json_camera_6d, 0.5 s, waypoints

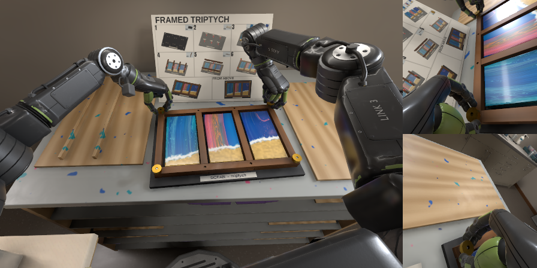R 247 -114 669, 0 64 76, 72 53 -45, 18, tips 15 31 124, 24 65 126, 6 64 125, -10 41 57, -22 41 51. L -141 -86 644, 0 63 77, -86 39 -32, 19, tips 15 -30 124, 23 -64 124, 6 -65 125, -10 -41 57, -22 -41 52. Base. Head -16 50. Camera 494, 0 -64 -77
{"right": {"position": [0.247, -0.114, 0.669], "rotation": [0.696, -0.550, 0.461, 0.718, 0.531, -0.450], "gripper": 0.018, "thumb": [0.015, 0.031, 0.124], "index": [0.024, 0.065, 0.126], "middle": [0.006, 0.064, 0.125], "ring": [-0.010, 0.041, 0.057], "little": [-0.022, 0.041, 0.051]}, "left": {"position": [-0.141, -0.086, 0.644], "rotation": [0.507, 0.666, -0.547, -0.862, 0.393, -0.320], "gripper": 0.019, "thumb": [0.015, -0.030, 0.124], "index": [0.023, -0.064, 0.124], "middle": [0.006, -0.065, 0.125], "ring": [-0.010, -0.041, 0.057], "little": [-0.022, -0.041, 0.052]}, "base": [0.000, 0.000, 0.000], "head": [-0.272, 0.871]}

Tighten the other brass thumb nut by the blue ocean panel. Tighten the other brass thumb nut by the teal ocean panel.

{"right": {"position": [0.248, -0.115, 0.670], "rotation": [0.203, -0.753, 0.626, 0.979, 0.156, -0.130], "gripper": 0.027, "thumb": [0.014, 0.027, 0.124], "index": [0.024, 0.068, 0.125], "middle": [0.007, 0.068, 0.125], "ring": [-0.010, 0.041, 0.057], "little": [-0.021, 0.041, 0.052]}, "left": {"position": [-0.140, -0.086, 0.645], "rotation": [0.892, 0.351, -0.285, -0.453, 0.685, -0.571], "gripper": 0.025, "thumb": [0.016, -0.027, 0.124], "index": [0.023, -0.067, 0.125], "middle": [0.006, -0.068, 0.125], "ring": [-0.010, -0.040, 0.059], "little": [-0.022, -0.040, 0.053]}, "base": [0.000, 0.000, 0.000], "head": [-0.270, 0.871]}
